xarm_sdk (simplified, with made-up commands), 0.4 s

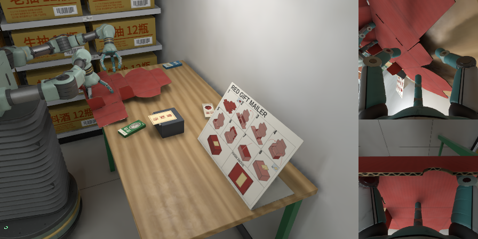R 487 129 18, 17 4 -98, 29 95 9, 142, tips 0 -84 146, 72 40 146, -71 40 146. L 576 366 70, 5 -63 -78, 10 78 -62, 81, tips 0 49 147, 42 -25 147, -42 -24 147. Base. Camera 680 -1291 828, 15 80 -58, 98 -18 0
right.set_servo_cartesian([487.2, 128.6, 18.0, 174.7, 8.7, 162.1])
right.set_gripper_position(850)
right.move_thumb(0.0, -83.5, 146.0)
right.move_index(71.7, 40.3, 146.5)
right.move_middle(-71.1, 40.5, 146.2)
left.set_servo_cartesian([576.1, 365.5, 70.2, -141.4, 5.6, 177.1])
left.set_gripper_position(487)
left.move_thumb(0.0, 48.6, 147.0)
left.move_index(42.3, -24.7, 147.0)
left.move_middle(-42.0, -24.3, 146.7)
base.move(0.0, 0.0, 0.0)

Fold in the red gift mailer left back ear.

right.set_servo_cartesian([487.4, 128.6, 8.5, 172.3, 13.0, 161.6])
right.move_thumb(0.0, -80.0, 146.9)
right.move_index(70.1, 42.5, 146.4)
right.move_middle(-70.9, 41.3, 146.0)
left.set_servo_cartesian([586.4, 369.3, 50.6, -135.2, 0.0, 192.4])
left.set_gripper_position(405)
left.move_thumb(0.0, 42.0, 147.0)
left.move_index(35.7, -20.3, 146.5)
left.move_middle(-35.3, -20.2, 146.3)
